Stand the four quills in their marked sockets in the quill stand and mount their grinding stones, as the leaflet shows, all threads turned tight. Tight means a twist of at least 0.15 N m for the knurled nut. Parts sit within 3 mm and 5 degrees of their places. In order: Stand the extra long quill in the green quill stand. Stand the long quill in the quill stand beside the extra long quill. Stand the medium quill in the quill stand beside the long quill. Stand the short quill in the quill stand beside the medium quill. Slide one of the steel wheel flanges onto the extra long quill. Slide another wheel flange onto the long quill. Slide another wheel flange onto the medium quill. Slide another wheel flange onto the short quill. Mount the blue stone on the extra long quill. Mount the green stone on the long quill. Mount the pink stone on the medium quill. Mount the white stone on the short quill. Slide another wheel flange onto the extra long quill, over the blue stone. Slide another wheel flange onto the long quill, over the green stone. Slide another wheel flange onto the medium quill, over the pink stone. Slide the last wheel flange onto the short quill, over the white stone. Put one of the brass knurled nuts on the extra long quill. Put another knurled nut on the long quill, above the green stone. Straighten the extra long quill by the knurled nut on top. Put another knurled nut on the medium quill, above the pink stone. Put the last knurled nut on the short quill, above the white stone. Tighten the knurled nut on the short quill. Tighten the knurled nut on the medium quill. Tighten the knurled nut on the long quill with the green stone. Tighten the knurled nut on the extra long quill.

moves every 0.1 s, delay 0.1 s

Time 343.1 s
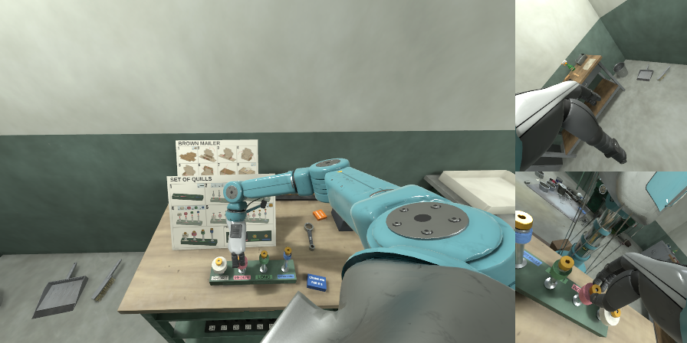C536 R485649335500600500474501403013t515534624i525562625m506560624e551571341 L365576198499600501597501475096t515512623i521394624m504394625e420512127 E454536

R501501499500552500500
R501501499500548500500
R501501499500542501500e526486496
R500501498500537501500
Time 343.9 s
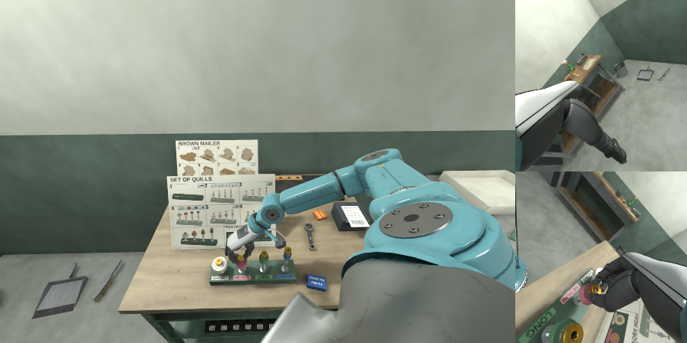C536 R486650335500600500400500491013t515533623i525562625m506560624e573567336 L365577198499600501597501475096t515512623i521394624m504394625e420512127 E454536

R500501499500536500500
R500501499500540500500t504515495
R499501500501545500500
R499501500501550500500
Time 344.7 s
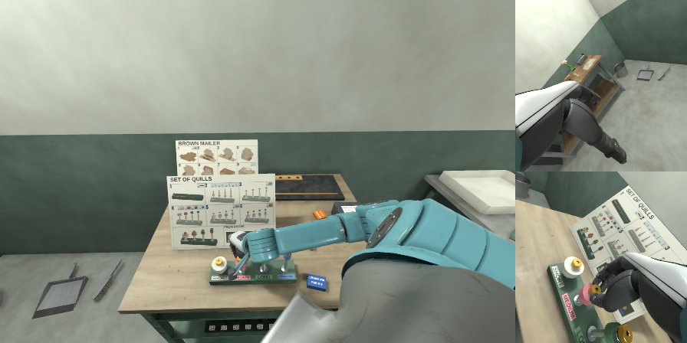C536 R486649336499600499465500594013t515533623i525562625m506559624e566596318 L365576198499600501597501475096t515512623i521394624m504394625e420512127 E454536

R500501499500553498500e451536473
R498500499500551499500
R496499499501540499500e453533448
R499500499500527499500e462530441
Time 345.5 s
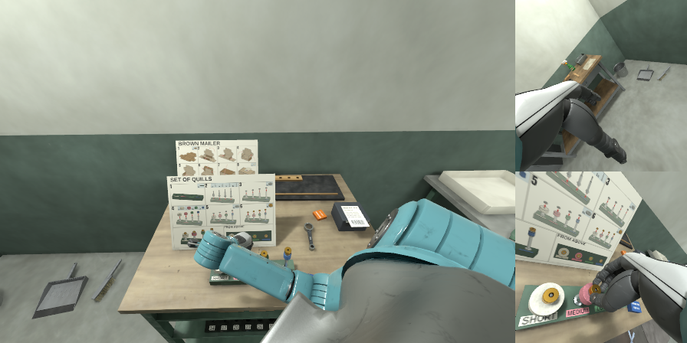C536 R486650336499600500563501577013t516533623i525562625m506559624e534616285 L365577198499600501597501475096t515512623i521394624m504394625e420512127 E454536

R500501499500511499500
hold
R500500499t503511497i498491497m500497499
R499500500500500500500
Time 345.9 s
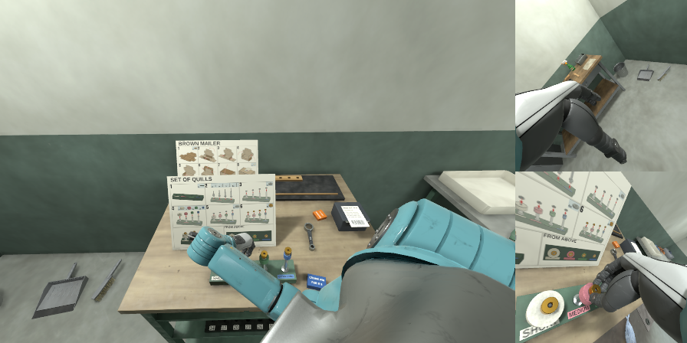C536 R486650335500600500573500568013t516533624i523562626m506559624e529616282 L365577198499600501597501475096t515512623i521394624m504394625e420512127 E454536

Rt502508498i499493498m500498500
R499500500500499500500t501504499i500497499m500499500
R500501499500498500500t500501500i500501500m500501500
R500501500500494500500t500499500i500501500
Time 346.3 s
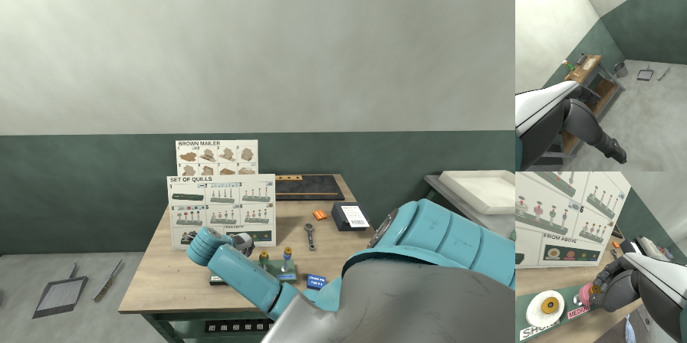C536 R486650335500600500572500569014t516532624i524562626m506559624e529616282 L365577198499600501597501475096t515512623i521394624m504394625e420512127 E454536

R500501500500488500500i500502500m500502500
R501501500500474500500t500498500m500502500
R500500500500459500500i500501500
R501500500500450500500
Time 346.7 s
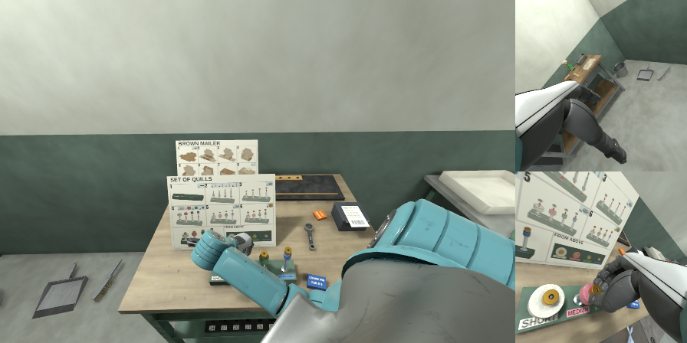C536 R486650335500600500550500587018t516530624i524565626m506562624e541617283 L365577198499600501597501475096t515512623i521394624m504394625e420512127 E454536

R500500500500447500500t500501500
R500500500500447501500e560482529
R499500500499447501500
R500499500499447500500
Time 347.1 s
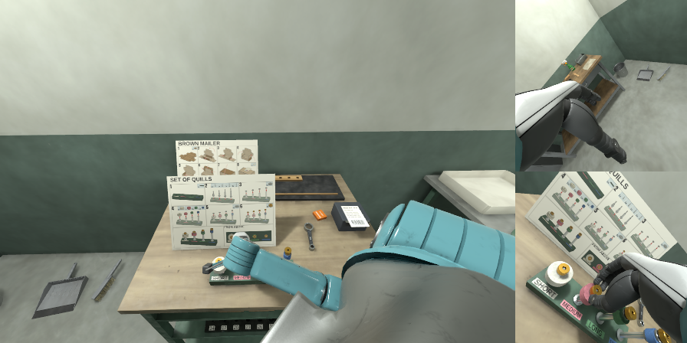C536 R486650335500600500476500597018t516530624i524565626m506562624e565610294 L365577198499600501597501475096t515512623i521394624m504394625e420512127 E454536

R500499500500447501500
R500499500499447501500
R500500500499447501500
R500500501499449501500
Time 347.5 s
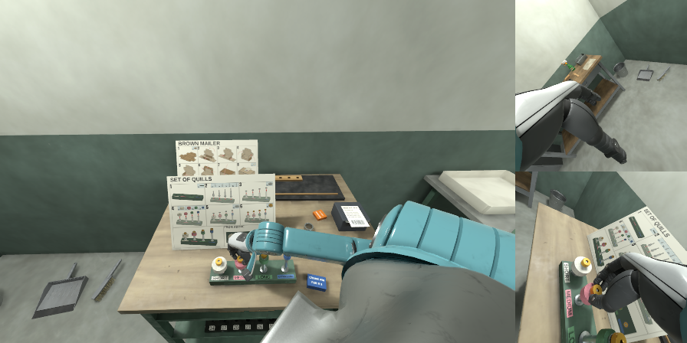C536 R486650335501600500414501551018t516531624i524565626m506562624e578592314 L365577198499600501597501475096t515512623i521394624m504394625e420512127 E454536

R500499502499452501500e495454547
R500499503499455500500e485460541
R501499504500458500500
R500499504500459501500
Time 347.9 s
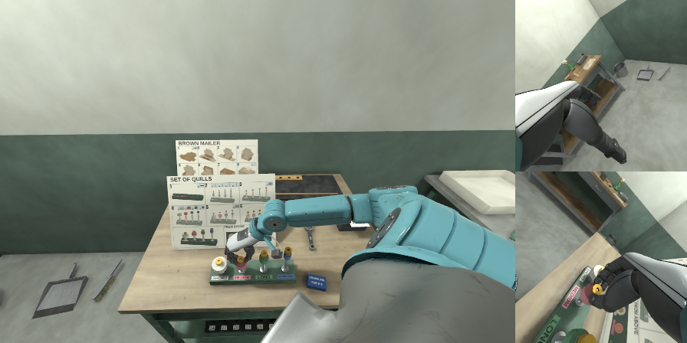C536 R486650335501600501401501484018t516530624i524565626m506562624e574577330 L365577198499600501597501475096t515512623i521394624m504394625e420512127 E454536

R499499501499454501500
R499499500499449500500
R499499500499447500500
R499499500500447500500
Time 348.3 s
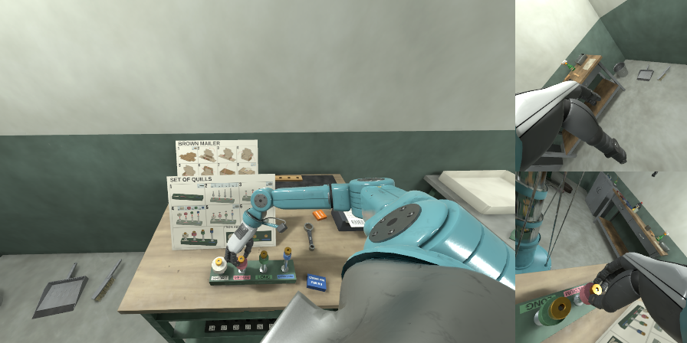C536 R486650335500600500434500425018t516530624i524565626m506562624e560581334 L365577198499600501597501475096t515512623i521394624m504394625e420512127 E454536

R499499500500447500500
R500500500501447499500t500500499
R500500500501447499500
R499500501501450499500e460496503
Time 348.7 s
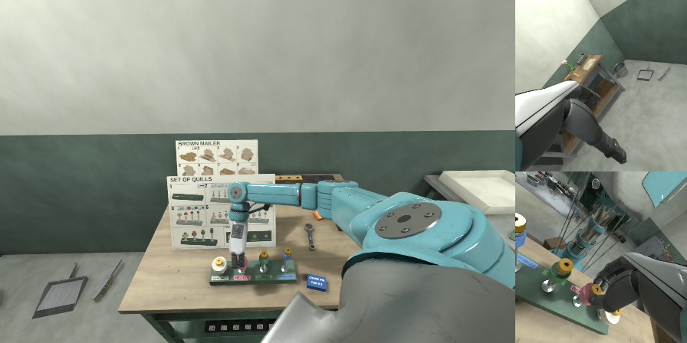C536 R486650335499600499505500400019t516530624i524565626m506562624e542583336 L365577198499600501597501475096t515512623i521394624m504394625e420512127 E454536

R499499501501468499500
hold
hold
hold
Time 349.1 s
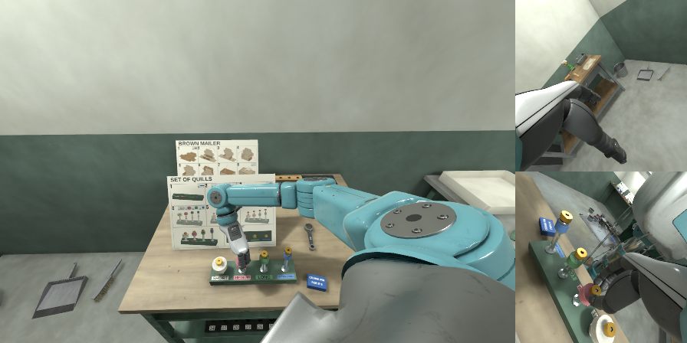C536 R486650335500600500542500409019t516530623i524565626m506562624e535582336 L365577198499600501597501475096t515512623i521394624m504394625e420512127 E454536

hold
hold
R500500501t501501500
hold
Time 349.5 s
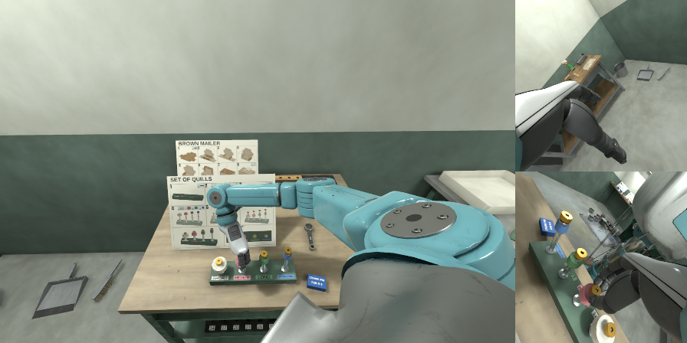C536 R486650335500600500541500409019t516530623i524565626m506562624e535582336 L365577198499600501597501475096t515512623i521394624m504394625e420512127 E454536

hold
Rt500501500
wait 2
R501501500t498498501i500494500m500497501
R501501500500501500500t499506499i500495499m500498500
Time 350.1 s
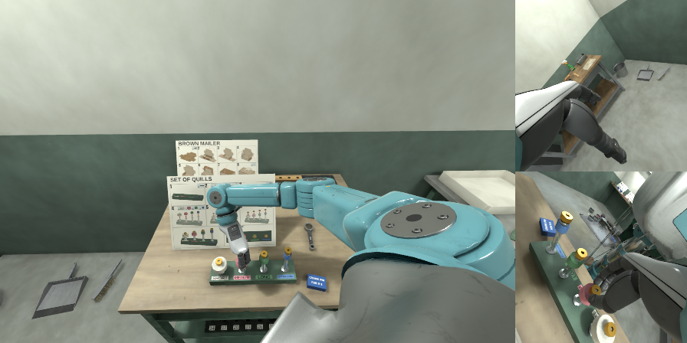C536 R486650335500600500541500409019t517530624i524565626m506562624e535582336 L365577198499600501597501475096t515512623i521394624m504394625e420512127 E454536

R500500500500502500500t500513497i499493498m500495498
R500500500500507500500
R500500500500522500500t501513496i499494498m500495497
R500500500500538500500
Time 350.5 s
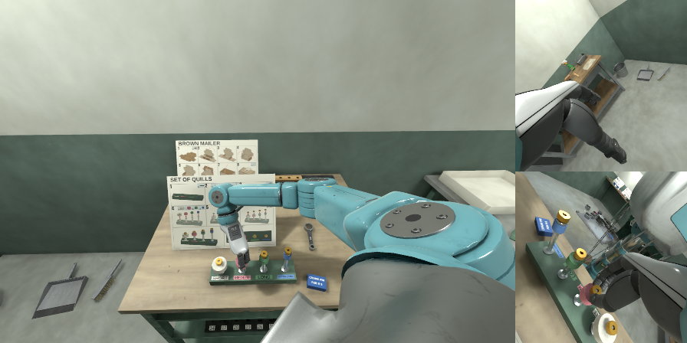C536 R486650335500600500527500404014t515532624i524561625m506561625e538582336 L365577198499600501597501475096t515512623i521394624m504394625e420512127 E454536

R501500500500546500500t502515495i499491497m500492497
R501500500500547500500t503517495i498490497m499491497
R500500500500547501500t504519493i498489496m499489496e543495496
R500500500500548501500t505520493
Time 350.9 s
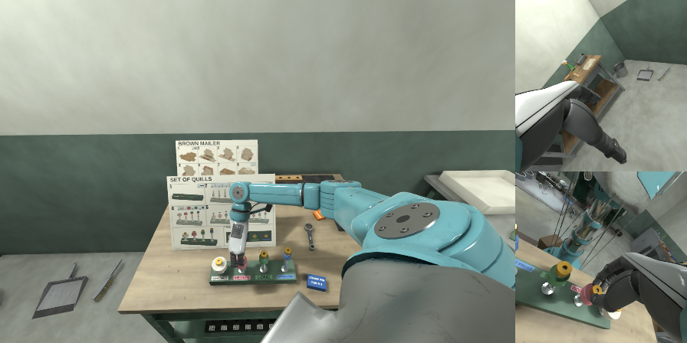C536 R486650335500600501460501408013t514533624i524560625m506560624e555582335 L365577198499600501597501475096t515512623i521394624m504394625e420512127 E454536

R500500500499548501500
R500500500499547501500
R501500500500546500500
R501500500500544500500
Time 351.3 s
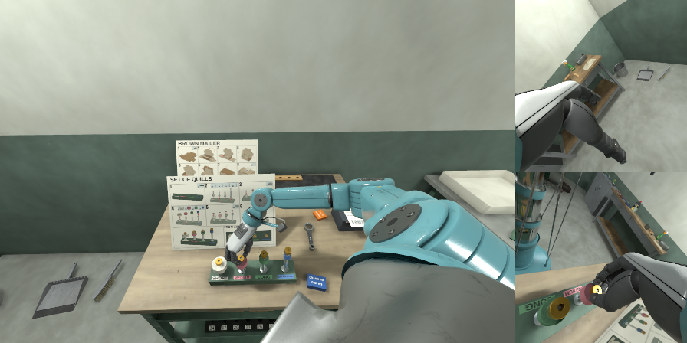C536 R486650336501600500411501455012t515533624i524560625m506560624e570578332 L365576198499600501597501475096t515512623i521394624m504394625e420512127 E454536

R500500499500536501500e520497491
R499499499500527501500
R499499499500522501500
R499499500500521500500
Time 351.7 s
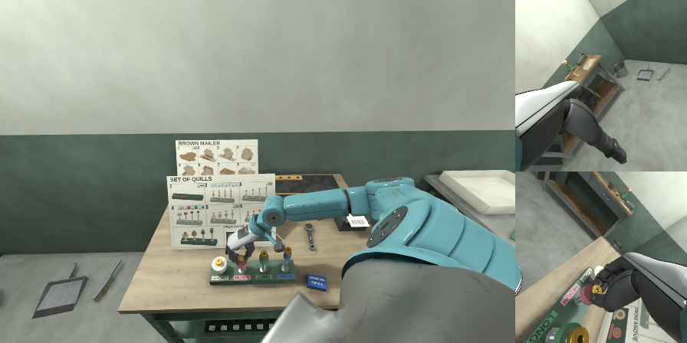C536 R486650335500600500400500497012t515533624i524560625m506560624e577577328 L365576198499600501597501475096t515512623i521394624m504394625e420512127 E454536

R500500499500521500500t504516495i498492498m500493497
R500500500500521500500t504514496i498493498m500494498
R500500500500521500500t505516494i498492497m500493497
R500500500500521500500t505518493i498490496m500492496
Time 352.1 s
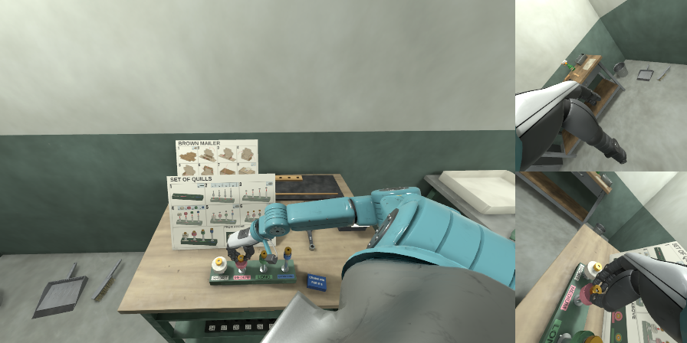C536 R486650336500600500404500528012t515533624i524560625m506560625e579582324 L365576198499600501597501475096t515512623i521394624m504394625e420512127 E454536

R500500499500521500500t505520493m500491496
R500500499500521500500t505520492i497489496
R500500500500521500500m500490495
R500500500500521500500t506521492
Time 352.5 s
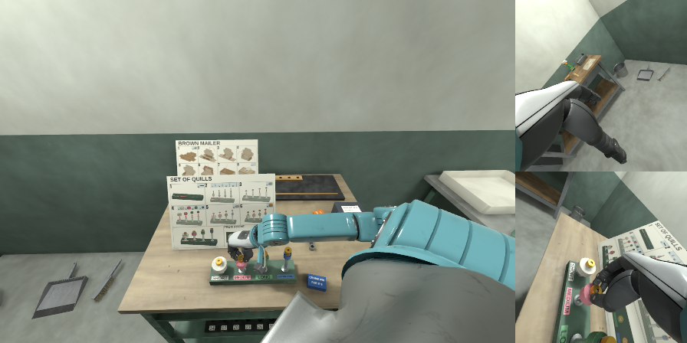C536 R486650336499600500417500555012t515533623i524560625m506560625e579590317 L365576198499600501597501475096t515512623i521394624m504394625e420512127 E454536

R499500500500521500500
R499500499500521499500
R500500499500521499500
R500500499500521500500
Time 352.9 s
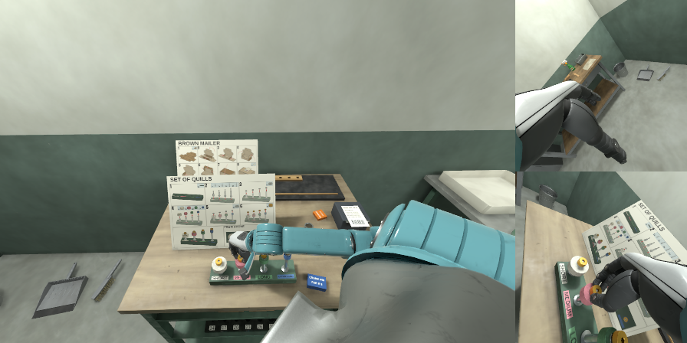C536 R486650336500600500438500578012t514533623i524560625m507560625e575598309 L365576198499600501597501475096t515512623i521394624m504394625e420512127 E454536

R499500499500521500500
R499500500500521500500
R500500500500521500500
R500500500500521500500t509521493m499489495
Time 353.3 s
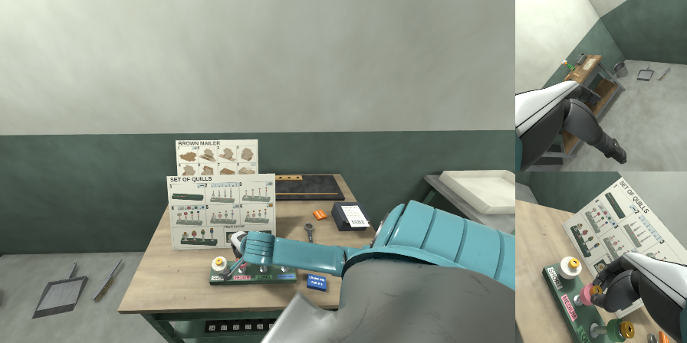C536 R486650335499600500464500593012t513533623i524560625m507561625e568606301 L365576198499600501597501475096t515512623i521394624m504394625e420512127 E454536

R500500500500521499500
R500500500500499500500
Rt511521492i498490497
hold
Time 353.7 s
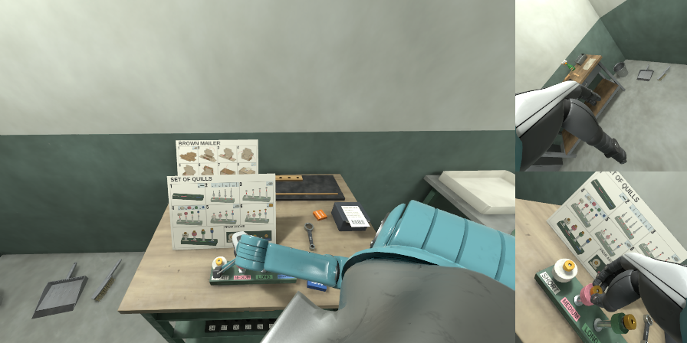C536 R486650336499600500472499596012t514533624i524560625m506561625e565608299 L365577198499600501597501475096t515512623i521394624m504394625e420512127 E454536

hold
hold
R500500500500499500500t508519493i497491496
R500500500500498500500t504509497i499496498m500495498
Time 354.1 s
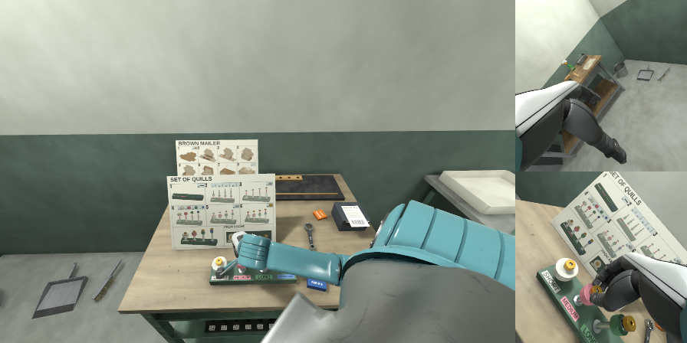C536 R486650335499600500470499595012t516533624i524560625m506561625e567607300 L365576198499600501597501475096t515512623i521394624m504394625e420512127 E454536

R500500500500494500500t499500500i501500500m500501500
R500500500500488499500t500499500i500501500
R500500500500481499500t500499500i500502500m500502500
R500500500499477500500t501498500i499502500m500502500
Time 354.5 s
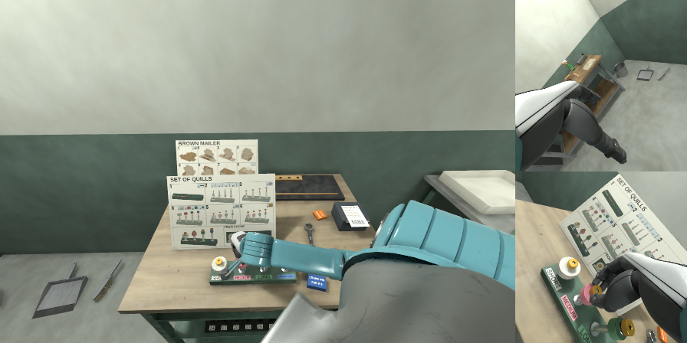C536 R486650336500600501454500589016t515531624i525562625m506562625e570604303 L365576198499600501597501475096t515512623i521394624m504394625e420512127 E454536

R500500500499484500500t500498500i500503500m500503500
R500499500500494500500t500498500i500502500
Rm500501500
R500500500i500501500
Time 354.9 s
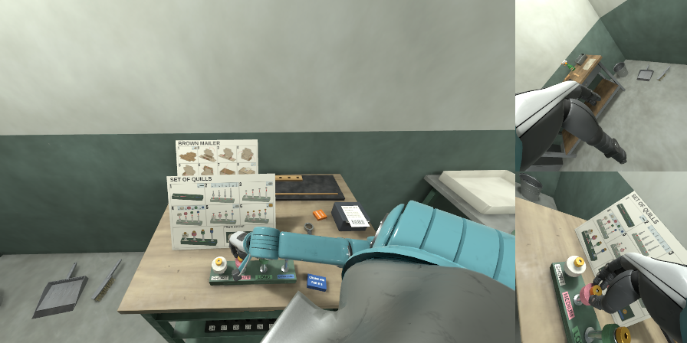C536 R486649335500600500441500581021t515529624i525564625m506565625e573600307 L365576198499600501597501475096t515512623i521394624m504394625e420512127 E454536

Rt500502500i499497500m500498500
Rt500504500i499495500m500496500
R500500500500501500500m500496500
R500500500500502500500t500499500m500495500
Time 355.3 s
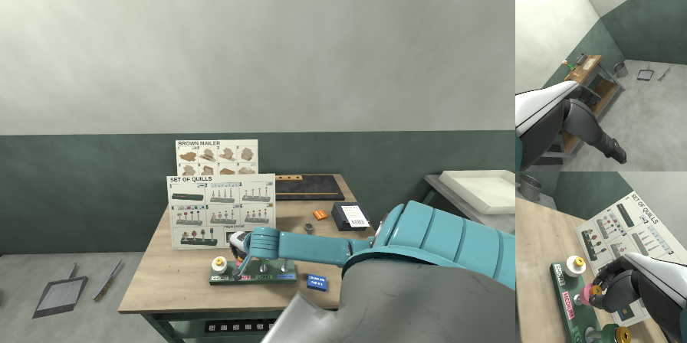C536 R486650335500600500442500581016t515531624i524561626m506562625e573601307 L365576198499600501597501475096t515512623i521394624m504394625e420512127 E454536

R500500500500504500500t500505499i499497499m500498499
R500500500500511500500t501516495i499493497m500494497
R500500500500518500500t503525491i498490496m499491495e487513488
R500500500500521500500i498490496
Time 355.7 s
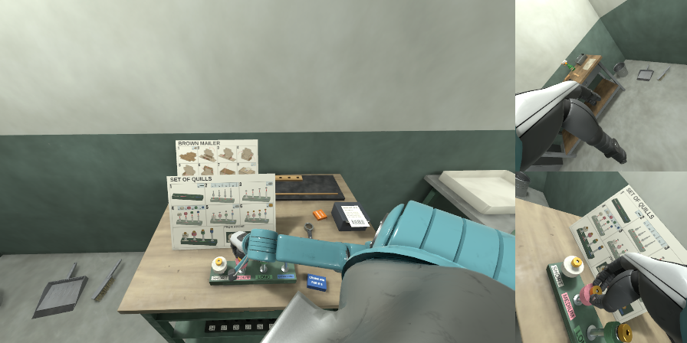C536 R486650335500600500455500589013t514533624i524560625m506561625e570604303 L365576198499600501597501475096t515512623i521394624m504394625e420512127 E454536

R499500500500522500500i498489496m499490495
R500500500500522500500t505522492i498488496m500489495
R500500500500522500500t507525490i498487495m500487494
R500500500500523499500t509525490i497488496
